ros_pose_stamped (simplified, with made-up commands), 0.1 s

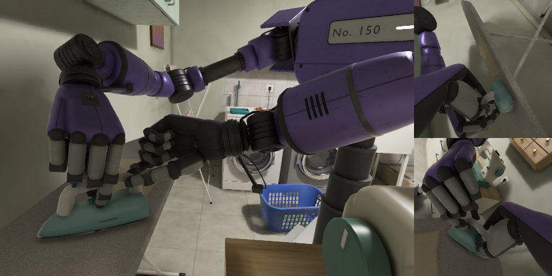R 897 -298 855, 18 1 -98, 10 99 3, 14, tips 25 54 217, 28 112 218, 11 77 121, -17 72 107, -37 70 98. L 815 -282 873, 92 -23 -33, 24 97 0, 11, tips 20 -55 217, 30 -105 219, 11 -79 110, -18 -75 98, -39 -73 89. Camera 1043 200 1132, -67 -68 -29, -72 69 4
right_pose: {position: {x: 0.8974, y: -0.2976, z: 0.8548}, orientation: {x: 0.052, y: 0.995, z: 0.012, w: 0.089}}
right_gripper: {position: 0.0142}
right_thumb: {thumb_x: 0.0251, thumb_y: 0.0538, thumb_z: 0.2169}
right_index: {index_x: 0.0278, index_y: 0.1117, index_z: 0.2183}
right_middle: {middle_x: 0.0111, middle_y: 0.0767, middle_z: 0.1210}
right_ring: {ring_x: -0.0171, ring_y: 0.0719, ring_z: 0.1075}
right_little: {little_x: -0.0374, little_y: 0.0699, little_z: 0.0975}
left_pose: {position: {x: 0.8148, y: -0.2819, z: 0.8733}, orientation: {x: 0.098, y: 0.809, z: -0.072, w: 0.576}}
left_gripper: {position: 0.0110}
left_thumb: {thumb_x: 0.0202, thumb_y: -0.0546, thumb_z: 0.2171}
left_index: {index_x: 0.0297, index_y: -0.1047, index_z: 0.2187}
left_middle: {middle_x: 0.0115, middle_y: -0.0788, middle_z: 0.1096}
left_ring: {ring_x: -0.0180, ring_y: -0.0751, ring_z: 0.0979}
left_little: {little_x: -0.0393, little_y: -0.0732, little_z: 0.0891}

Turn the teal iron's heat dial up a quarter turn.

right_pose: {position: {x: 0.8979, y: -0.2979, z: 0.8551}, orientation: {x: 0.052, y: 0.995, z: 0.011, w: 0.088}}
right_gripper: {position: 0.0251}
right_thumb: {thumb_x: 0.0257, thumb_y: 0.0452, thumb_z: 0.2174}
right_index: {index_x: 0.0268, index_y: 0.1182, index_z: 0.2188}
right_middle: {middle_x: 0.0110, middle_y: 0.0762, middle_z: 0.1250}
right_ring: {ring_x: -0.0171, ring_y: 0.0709, ring_z: 0.1105}
right_little: {little_x: -0.0374, little_y: 0.0689, little_z: 0.1005}
left_pose: {position: {x: 0.8148, y: -0.2819, z: 0.8733}, orientation: {x: 0.100, y: 0.809, z: -0.072, w: 0.575}}
left_gripper: {position: 0.0235}
left_thumb: {thumb_x: 0.0232, thumb_y: -0.0451, thumb_z: 0.2171}
left_index: {index_x: 0.0281, index_y: -0.1157, index_z: 0.2187}
left_middle: {middle_x: 0.0115, middle_y: -0.0773, middle_z: 0.1171}
left_ring: {ring_x: -0.0180, ring_y: -0.0741, ring_z: 0.1029}
left_little: {little_x: -0.0378, little_y: -0.0702, little_z: 0.0936}
